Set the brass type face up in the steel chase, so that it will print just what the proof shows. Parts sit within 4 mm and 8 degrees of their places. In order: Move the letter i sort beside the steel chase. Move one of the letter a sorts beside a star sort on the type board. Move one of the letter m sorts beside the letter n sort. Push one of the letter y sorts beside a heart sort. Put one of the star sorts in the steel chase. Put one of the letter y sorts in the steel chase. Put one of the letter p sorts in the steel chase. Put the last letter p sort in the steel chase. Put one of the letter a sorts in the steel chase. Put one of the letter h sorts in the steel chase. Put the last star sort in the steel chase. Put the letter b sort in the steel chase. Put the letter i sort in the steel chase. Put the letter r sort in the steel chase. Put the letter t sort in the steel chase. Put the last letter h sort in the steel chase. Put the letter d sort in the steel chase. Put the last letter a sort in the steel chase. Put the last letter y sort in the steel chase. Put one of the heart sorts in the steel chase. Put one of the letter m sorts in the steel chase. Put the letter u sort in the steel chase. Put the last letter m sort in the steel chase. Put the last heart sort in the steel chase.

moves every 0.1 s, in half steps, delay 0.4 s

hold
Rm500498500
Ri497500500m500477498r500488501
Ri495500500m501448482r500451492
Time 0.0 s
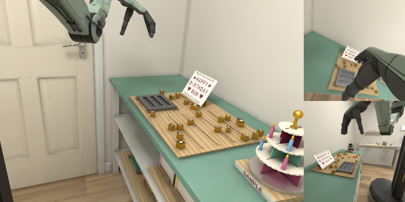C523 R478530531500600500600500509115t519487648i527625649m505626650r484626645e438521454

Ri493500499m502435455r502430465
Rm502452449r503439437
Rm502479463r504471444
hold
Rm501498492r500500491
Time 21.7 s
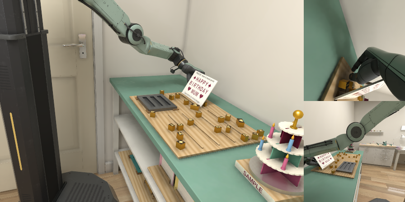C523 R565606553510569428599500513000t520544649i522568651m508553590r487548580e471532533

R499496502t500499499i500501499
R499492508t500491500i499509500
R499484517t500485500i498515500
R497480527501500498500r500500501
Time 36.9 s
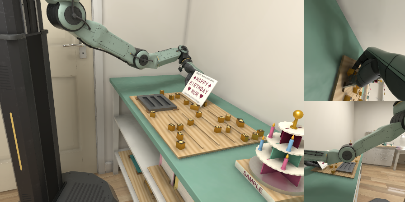C523 R557606553474567430596509472008t520537648i521574650m508553587r487549578e479563541

R505480518m500500496r500501497
R510474526
R514468533503498499500t501509498m500500496r500501497
R515458544509496495500
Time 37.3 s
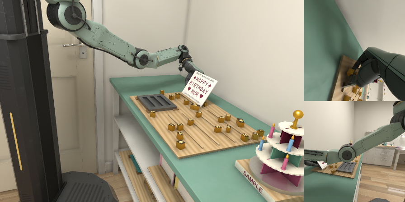C523 R558605554474567430596509472007t519537648i521574650m508553582r487549574e480561542

R512452556512492492500m500501497r500501497
R498458567517484492500
R483472578519476493500
R468484582518472495500m500500499r500501499
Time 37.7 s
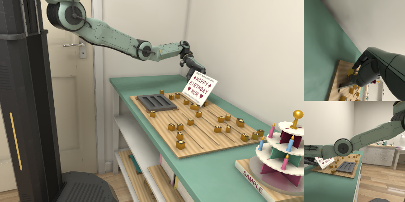C523 R560599560475568431596509473007t519537648i521574650m508553579r487550571e482552545

R456486579515468496500
R446488577515466496500
R438488571513464495500
R431486566512464497500
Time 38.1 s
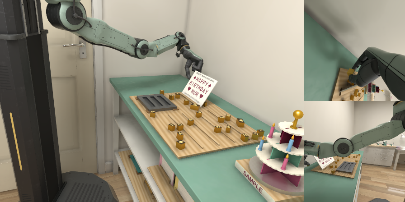C523 R558591579490578438599506491008t519537648i521574650m508554576r487551568e476554550

R425484560511462496500
R419482553509462495500
R409486547509460495500
R399490540507456494500
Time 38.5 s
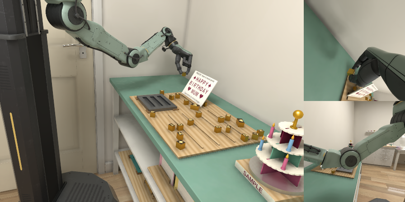C523 R545589595509584447598502519008t519537648i521574650m508554576r487551568e464567551

R408502514502458496500
R442522472495464498500
R486532434490474498500
R526528409491490500500
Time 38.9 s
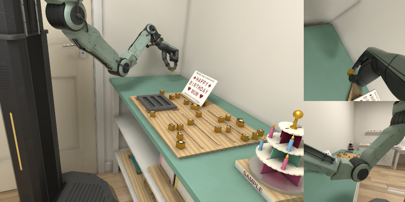C523 R526586606528586459587495550008t519537648i521574650m508554576r487551568e450581548

R548520399493500501500
R550516399493504501500
R544516397492504499500
R539514395492504499500
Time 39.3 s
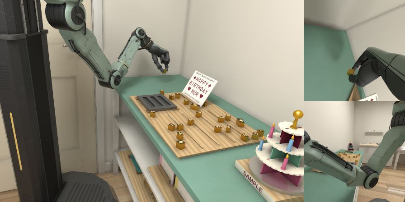C523 R521591594538584461575496566008t519537648i521574650m508554576r487551568e445594535

R533514392492504499500
R527512391492504499500
R521512389492502499500
R518510387492502499500
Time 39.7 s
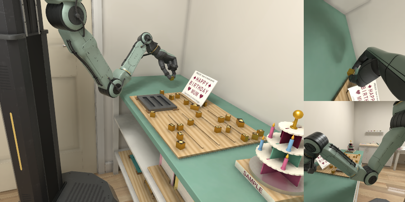C523 R531594571538582456576499565008t519537648i521574650m508554576r487551568e447600522

R511508389492504499500
R504506388490504498500
R498504387490504498500
R493502389490504498500
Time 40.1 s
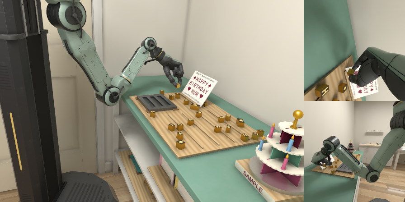C523 R536597546538579451577502564008t519537648i521574650m508554576r487551568e446605509

R486500390490504498500
R479500390490504498500
R474498392490504498500
R467496393489504500500
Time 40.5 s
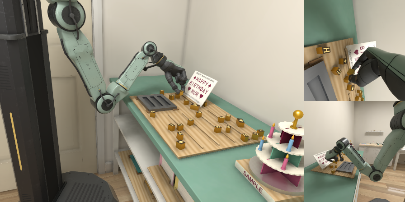C523 R537598524538575446579504562008t519537648i521574650m508554576r487551568e442609501

R466502406489504500500
R473516429490504498500t502509498
R482528457494502499500
R492532483
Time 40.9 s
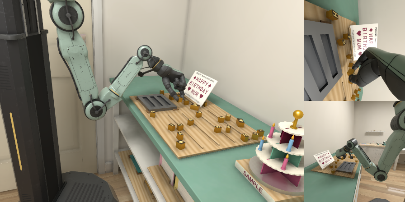C523 R531597496538570440580507559008t519537648i521574650m508554576r487551568e432613488

R499526497
R500516500
hold
hold
